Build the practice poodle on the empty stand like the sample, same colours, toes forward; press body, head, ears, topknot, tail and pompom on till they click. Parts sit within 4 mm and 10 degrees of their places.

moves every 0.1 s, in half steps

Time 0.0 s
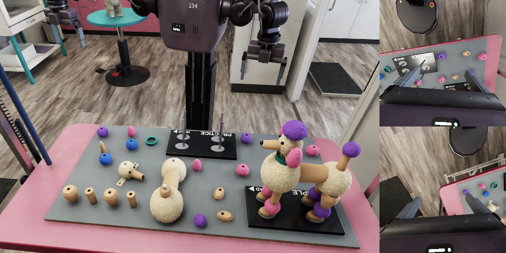C539 R381592495500600500594500466110e396514569 L560606446500600500594500466110e604518506

R501498503 L501498503
B503498506
B511492520
L500500500 B521484537
B529478551
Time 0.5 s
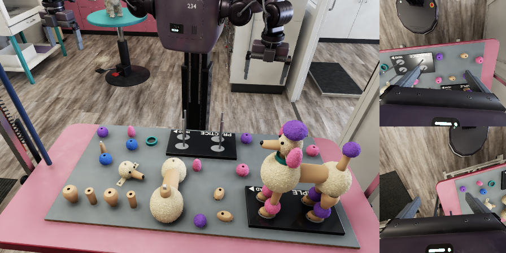C539 R382591481500600500597500474110e391514559 L563606447500600500597500474110e602518508

B533476557
R494504498 B532476556
B527480548
B518486534
B508494516
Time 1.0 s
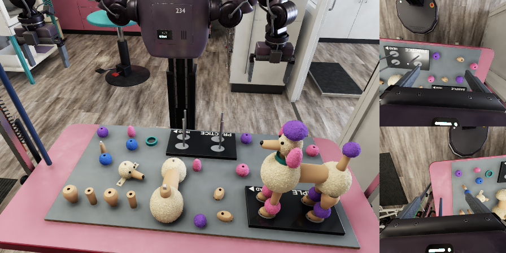C539 R381593448500600501600500491110e378514526 L566606447500600501600500491110e595518517

hold
hold
hold
hold
hold
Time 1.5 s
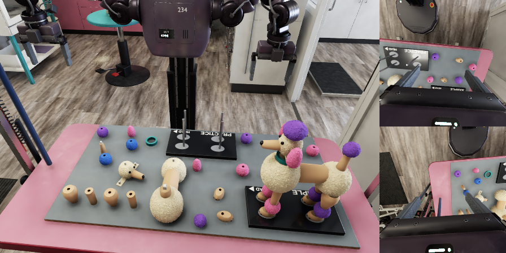C539 R383592450500600500600500491110e378514525 L568606448500600500600500491110e595518517

hold
hold
hold
hold
hold
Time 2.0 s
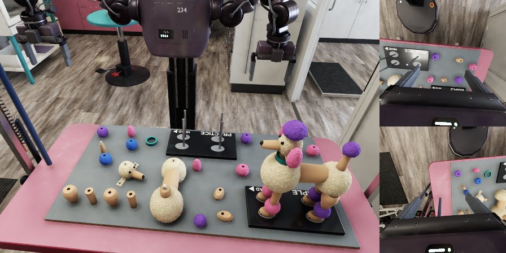C539 R383592450500600500600500491110e378514525 L568606448500600500600500491110e595518517

hold
L502498501
L506498502499502502500
L509498504498502503500
L512496504495504504500
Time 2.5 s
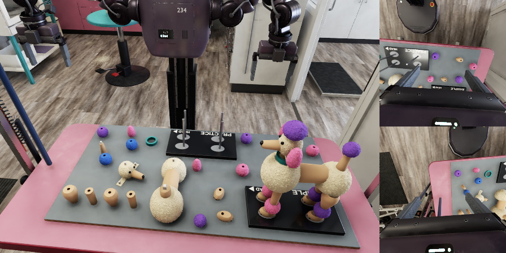C539 R382592449500600500600500491110e378514525 L569606448498600499599501490110e596519518

L515496503494504505500
L515498503495506507500
L515498503495506507500
L515500503493508507500e521526519
L517502504492510509500e524532522
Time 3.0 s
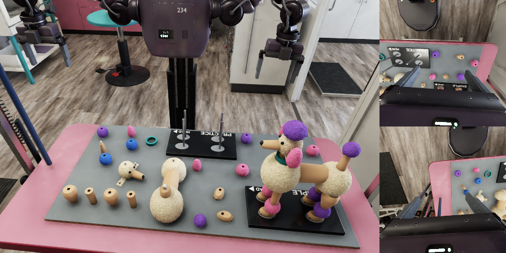C539 R382592449500600500600500491110e378514525 L573606448491599493598508483110e600524524

L517502504490512510500e522534520
L515504503490514510500e522536520
L510508502490516510500e523540516
L504512501490518510500e525542517
L498514499488520511500e523548513
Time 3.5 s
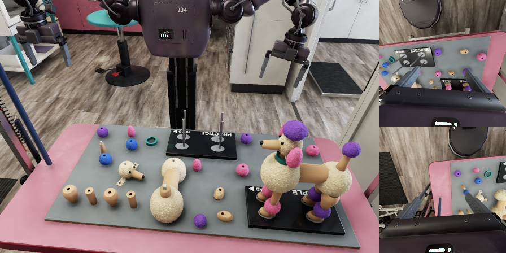C539 R383592449500600500600500491110e378514525 L576608448479597486593516467110e607535530

L494514498486524513500e521552508
L488516496486528513500e522554503
L482518495486530510500e522558496
L474518492484532509500e520560489
L467518487483536510500e517560483
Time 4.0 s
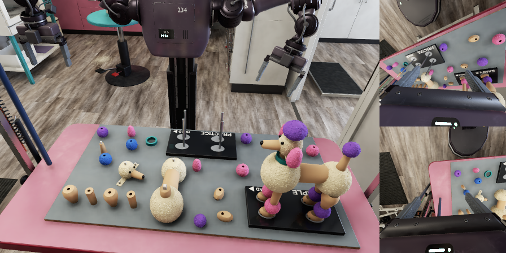C539 R383592449500600500600500491110e378514525 L571613445464591482577518439110e613550532

L461516485482540509500e514558476
L455514484481542506500e511554466
L451512483481544504500e508548460
L448510484480544501500e505542455
L447504482478546500500e503536451
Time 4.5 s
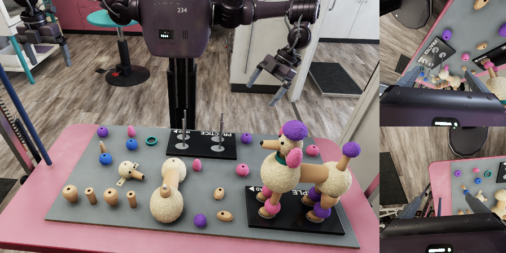C539 R383592449500600500600500491110e378514525 L558617440452586483544507410110e616564523

L444502483477548498500e499526448
L445502484477550494500
L450498485477550491500
L453496484475550490500e492508445
Re499498494 L458494488475550487500e489492446
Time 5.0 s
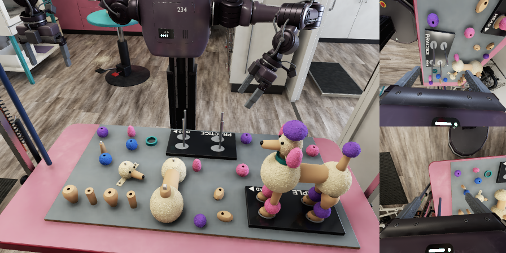C539 R383592449500600500600500491110e378514525 L544617435451586488497484401110e614569509

L463492487475550483500e485482448
L467488487475552480500e482472446
L476486486476548478500e481468450
L485488487477544477500e481466457
L494488488480542476500e481460465
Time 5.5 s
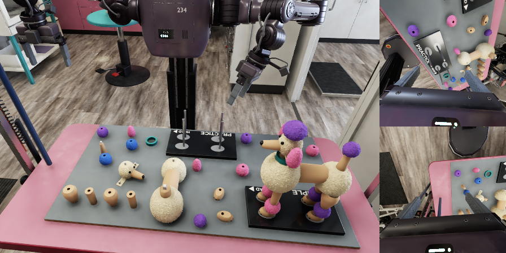C539 R383592449500600500600500491110e378514525 L537615431464592488449470419110e610562496

L499484487481540475500e480454469
L505482486481536475500e479458474
L512482486484534474500e479456478
L516482487485532475500e480454486
L519480486485528475500e480454491
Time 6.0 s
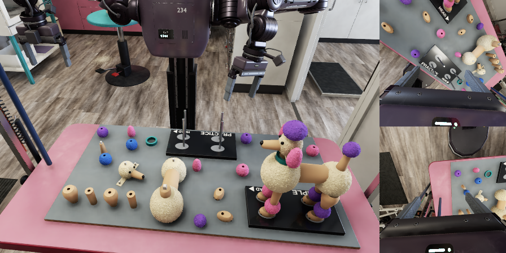C539 R383592449500600500600500491110e378514525 L540610426482597482419475447110e605549491

L524478487488524475500e480454494
L527476489490522476500e481458496
L526476491490520479500e484466499
L526478491492516480500e484466501
L525480493494512481500e484466501
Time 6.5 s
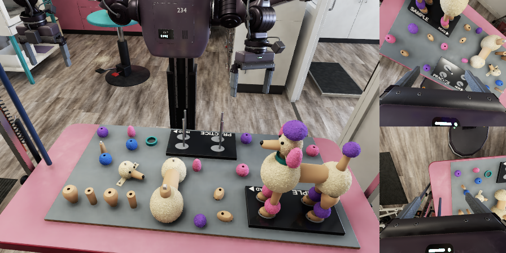C539 R383592449500600500600500491110e378514525 L547604422499597475407490465110e601539491

L523482494494510484500e488472504
L519484496495510487500e489478505
L516486499495508489500e491482503
L513488499498506492500
L510490500499504494500
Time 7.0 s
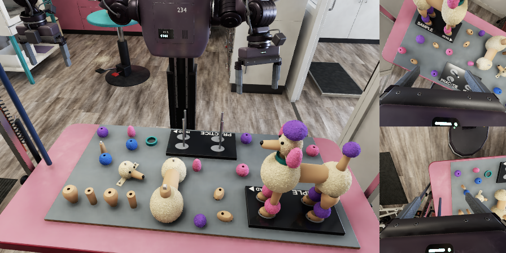C539 R382592449500600500600500491110e378514525 L552600421507596472404499473110e598533493

hold
hold
hold
hold
L501498503
L499498504
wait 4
R498498503500498500500
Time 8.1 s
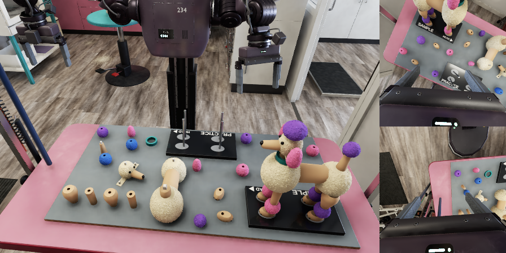C539 R383592449500600500600500491110e378514525 L552600421508596472404500473110e598533493

R493498507498496499500
R487498508498492499500
R483498510497490501500
R479498512496488499500 L501498503
R475498515495484497500
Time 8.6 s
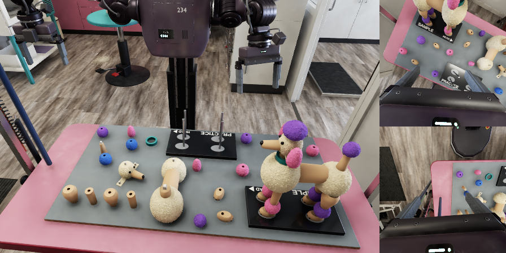C539 R379592451501600498600499499110e376515529 L552600421508596472404500473110e598533493

R471500517494482498500
R470502518494480498500
R468504522494476498500
R467504523494472498500
R468508524492470497500
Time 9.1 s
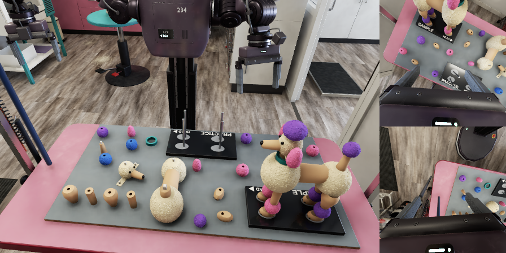C539 R370593456505600493598497522110e373519537 L552600421508596472404500473110e598533493

R468512524490468498500
R469516527490464498500
R472520527490460498500
R477524526488458499500e486528531
R481528524487456498500e481536531
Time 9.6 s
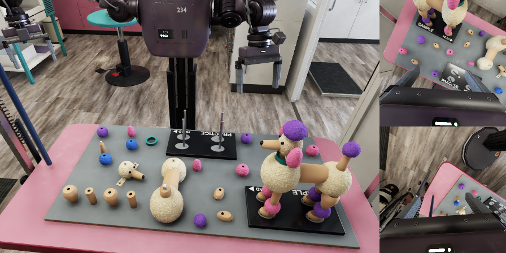C539 R362598463511598485583499555110e369526548 L552600421508596472404500473110e598533493

R487532523485452497500e481540528
R492538519484448499500e482542526
R499540516483446500500e481544524
R505542513480444501500e481548521
R514544507478440500500e480550515
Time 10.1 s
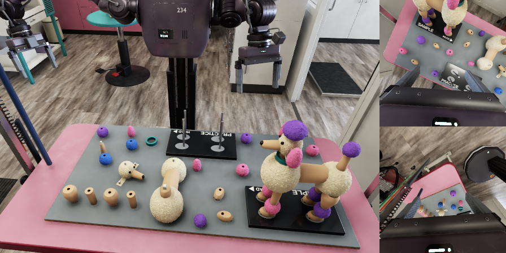C539 R360609467523595478546510588110e364538556 L552600421508596472404500473110e598533493

R520546502477438501500e480552511
R526546498476438503500e482552505
R533546494473436503500e483554500
R540544491471432504500e483552496
R545540487469432506500e484552491
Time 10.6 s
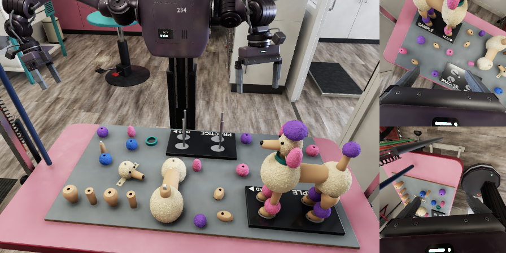C539 R367623465537589473487534593110e359552558 L552600421508596472404500473110e598533493

R547538484468432507500e485550487
R551534482467432509500e488544479
R554530482467432509500e488538475
R554528482466432510500e488536475
R554524482465432512500e489534470
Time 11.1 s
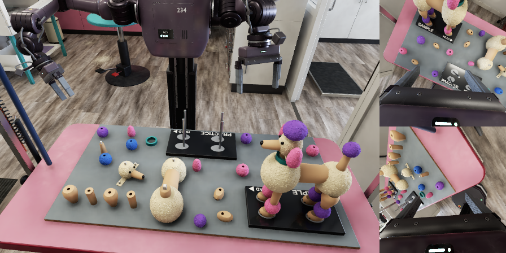C539 R381633460547584474433554551110e356564553 L552600421508596472404500473110e598533493

R554520482465432512500e488528468
R551516482465434512500e493520464
R551516486466436510500e495518465
R546512486465438512500e494512467
R542510488466442513500e497510466
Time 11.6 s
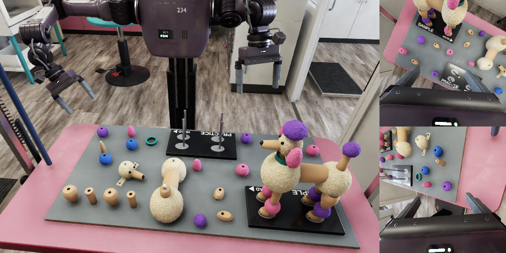C539 R395638455553582478415550482110e354570544 L552600421508596472404500473110e598533493

R538508490469444513500e497506466
R533508491471446514500
R531506494472448512500
R528504495475452512500
R522504496478456511500
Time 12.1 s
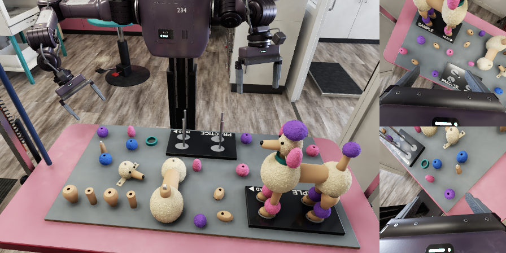C539 R404640452553583483434528431110e353570537 L552600421508596472404500473110e598533493

R519504496479460510500
R514502497479464510500
R511502498482466509500e500494483
R510502500486470510500e501492481
R508500498487476508500e501488481 Le497498498
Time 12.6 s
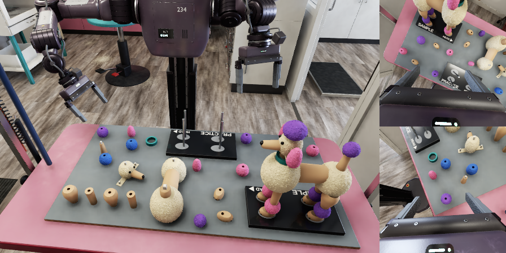C539 R408642451550586486460508409110e353569532 L552600421508596472404500473110e598533493

R506500499489480505500
R504498501492484504500
R502500504495488504500
R502500501496492502500
R502500501
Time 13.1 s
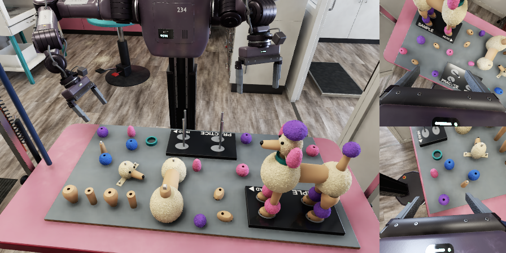C539 R409642450549586487474500404110e353568530 L552600421508596472404500473110e598533493

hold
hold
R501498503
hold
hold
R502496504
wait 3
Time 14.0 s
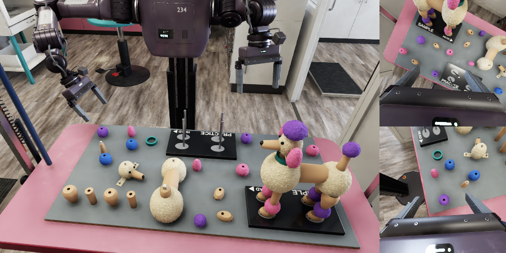C539 R409642450549586487474500404110e353568530 L552600421508596472404500473110e598533493

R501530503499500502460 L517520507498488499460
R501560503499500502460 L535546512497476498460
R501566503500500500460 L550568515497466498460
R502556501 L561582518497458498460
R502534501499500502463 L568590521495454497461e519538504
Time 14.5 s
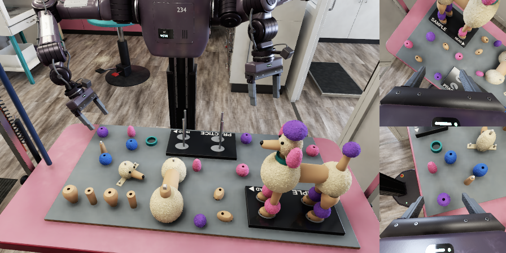C539 R409655451548587487474500404086e354569527 L562614424516595473413501450076e603540493

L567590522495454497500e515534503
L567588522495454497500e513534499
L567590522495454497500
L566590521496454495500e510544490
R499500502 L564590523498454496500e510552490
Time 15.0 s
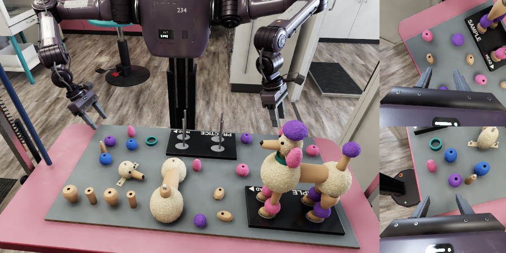C539 R409656451548587486474499404063e354569527 L581640429531593480444500417051e607551493

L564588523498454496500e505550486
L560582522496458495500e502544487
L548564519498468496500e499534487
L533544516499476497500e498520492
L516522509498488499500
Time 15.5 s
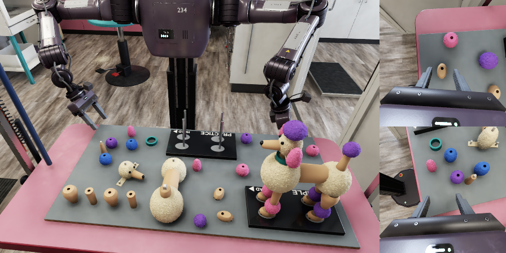C539 R409657451548587487474500404063e354569527 L595660434540591491476501403051e608562491

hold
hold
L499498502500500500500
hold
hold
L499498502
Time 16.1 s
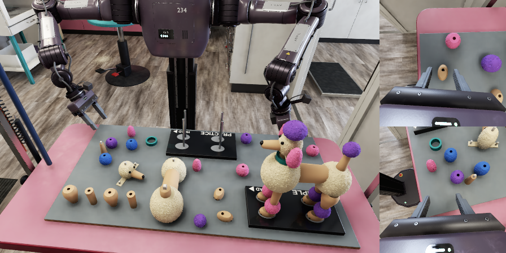C539 R409657450548587487474500404063e354569527 L596661434540591491478500402051e608563491

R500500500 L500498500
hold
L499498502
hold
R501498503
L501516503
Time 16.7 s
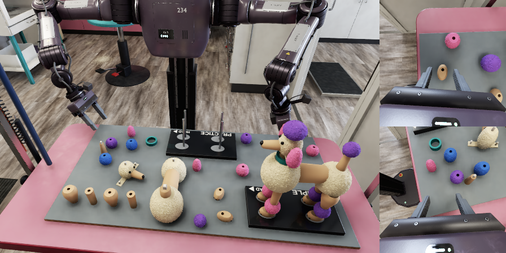C539 R409657450548587487474500404063e354569527 L596661434540591491478500402051e608562491

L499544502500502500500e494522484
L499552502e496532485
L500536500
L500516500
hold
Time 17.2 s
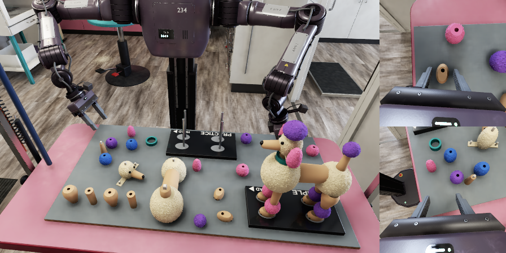C539 R409657450548587487474500404063e354569527 L596671434540591491477501403051e607567488

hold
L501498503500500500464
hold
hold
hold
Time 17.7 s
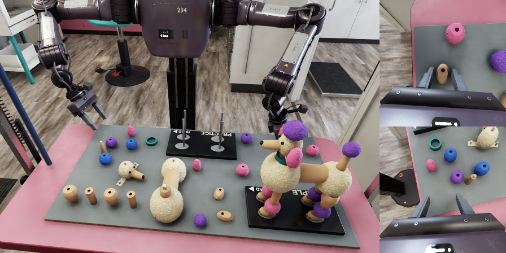C539 R409657450548587487474500404063e354569527 L596671434540591491477501403035e607567488

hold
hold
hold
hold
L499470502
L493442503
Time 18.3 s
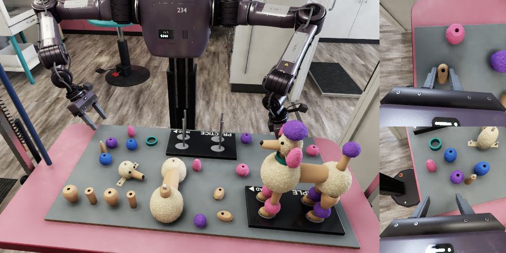C539 R409657450548587487474500404063e354569527 L595669434540591491477500403029e607567490

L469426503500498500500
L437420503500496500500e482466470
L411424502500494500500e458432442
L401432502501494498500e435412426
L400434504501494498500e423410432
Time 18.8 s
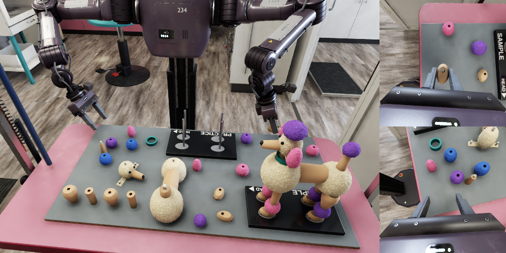C539 R409657450548587487474500404063e354569527 L577649434540591492480500402029e600553481

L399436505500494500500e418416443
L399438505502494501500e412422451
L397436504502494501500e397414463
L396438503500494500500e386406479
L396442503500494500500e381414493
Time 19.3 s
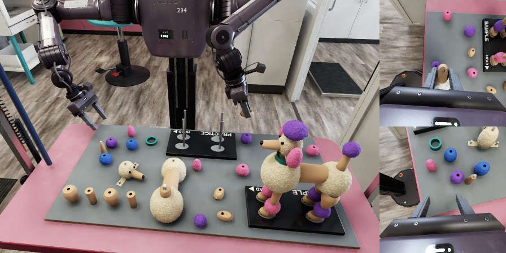C539 R409657450548587487474500404063e354569527 L549631435541591494486500401029e574529470

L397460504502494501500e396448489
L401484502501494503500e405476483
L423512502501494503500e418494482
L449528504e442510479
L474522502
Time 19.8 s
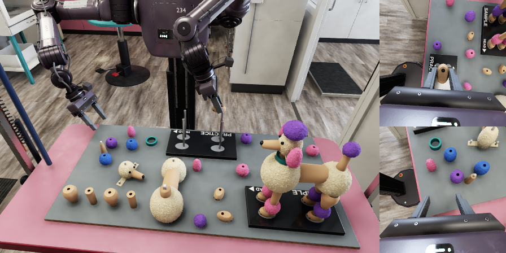C539 R409657450548587487474500404063e354569527 L525629435541591497491501400029e550522467

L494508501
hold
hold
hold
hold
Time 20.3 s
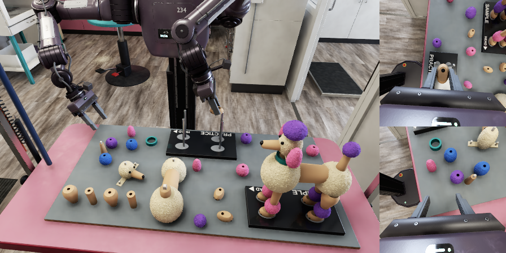C539 R409657450548587487474499404063e354569527 L524630435541591497491500400029e549522466

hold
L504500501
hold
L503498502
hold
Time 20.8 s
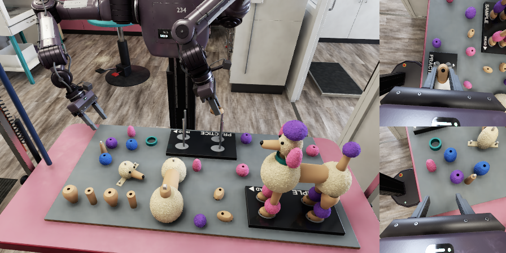C539 R409657450548587487474500404063e354569527 L524630435541591497491500400029e550522466

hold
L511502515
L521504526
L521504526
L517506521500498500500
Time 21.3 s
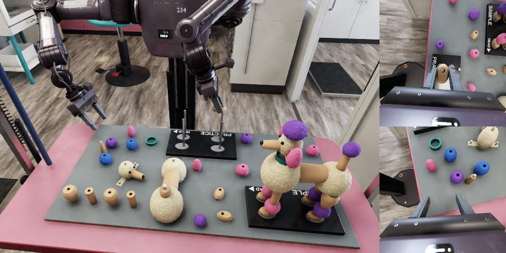C539 R409657450548587487474500404063e354569527 L528631440540591497491500400029e553522467

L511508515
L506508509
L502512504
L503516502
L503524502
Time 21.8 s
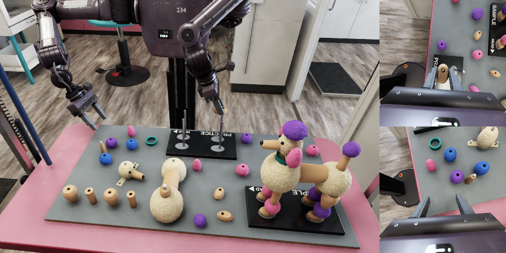C539 R409657450548587487474500404063e354569527 L529634441541591497492500400029e554524466

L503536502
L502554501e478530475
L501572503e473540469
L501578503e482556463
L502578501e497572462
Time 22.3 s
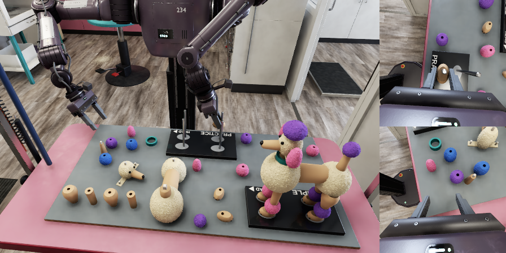C539 R409657450548587487474500404063e354569527 L528652441541591497492501400029e549533458

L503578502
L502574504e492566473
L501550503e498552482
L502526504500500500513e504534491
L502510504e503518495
